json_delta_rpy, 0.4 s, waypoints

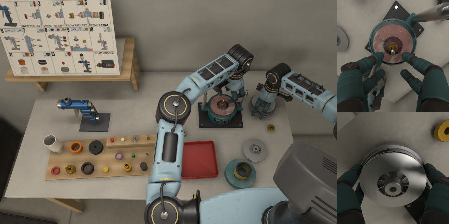R 591 -165 27, 0 0 -100, -87 50 0, 104, tips 19 -60 132, 19 61 132, -19 61 132, -19 -59 132. L 564 7 154, 0 0 -100, 79 61 0, 30, tips 18 23 131, 19 -23 131, -19 -23 131, -19 23 131. Base. Camera -10 200 1032, 49 5 -87, 2 -100 -4

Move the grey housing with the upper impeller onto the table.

{"right": {"position": {"x": 0.2, "y": 0.1, "z": -8.0}, "grip": 0.95, "thumb": {"thumb_x": 0.0, "thumb_y": -2.0, "thumb_z": 0.0}, "index": {"index_x": 0.0, "index_y": 2.2, "index_z": -0.1}, "middle": {"middle_x": 0.0, "middle_y": 2.1, "middle_z": 0.0}, "ring": {"ring_x": 0.0, "ring_y": -2.3, "ring_z": 0.0}}, "left": {"position": {"x": 0.0, "y": 0.5, "z": -41.0}, "rotation": {"roll": 0.1, "pitch": -0.2, "yaw": 0.6}, "thumb": {"thumb_x": 0.5, "thumb_y": 0.3, "thumb_z": 0.2}, "index": {"index_x": 0.0, "index_y": -0.8, "index_z": -0.1}, "middle": {"middle_x": 0.0, "middle_y": -0.4, "middle_z": -0.1}, "ring": {"ring_x": 0.0, "ring_y": 0.2, "ring_z": -0.1}}, "base": {"forward": 0.1, "left": -0.1, "turn_left": 0.0}}
